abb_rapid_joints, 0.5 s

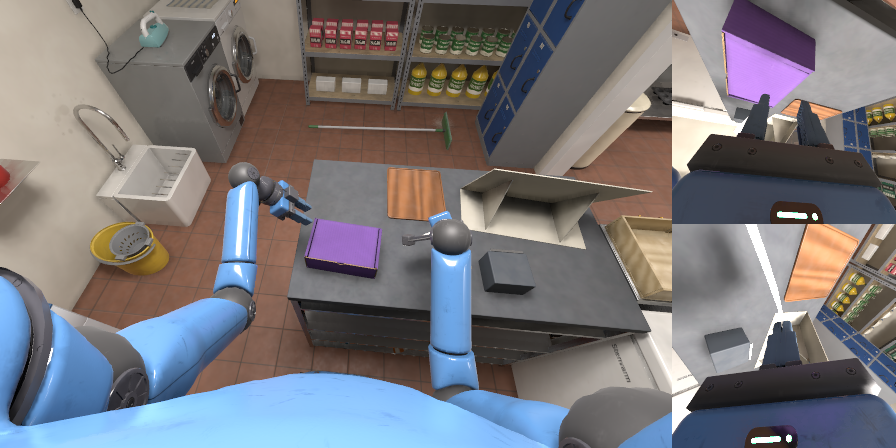R joints -4 0 120 -15 -83 68, 542 -242 211, 60 -22 -77, 76 44 47, 0. L joints 8 21 86 39 -101 -77, 581 147 172, 12 -61 -79, 98 20 0, 40. Torso joints 833. Base. Camera 100 7 866, 55 6 -84, 10 -99 0
T_ROB_R: MoveAbsJ [-4.1,-0.1,120.4,-15.5,-83.4,68.1], vmax, fine, tool0;
T_ROB_R: g_MoveTo 0.1;
T_ROB_L: MoveAbsJ [8.0,20.9,85.8,38.9,-101.1,-76.9], vmax, fine, tool0;
T_ROB_L: g_MoveTo 40.3;
Set_torso [833.3];
Set_base [0.0,0.0,0.0];

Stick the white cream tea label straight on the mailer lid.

T_ROB_R: MoveAbsJ [0.3,-2.5,120.8,11.9,-86.5,97.4], vmax, fine, tool0;
T_ROB_R: g_MoveTo 0.0;
Set_base [0.2,0.0,0.0];
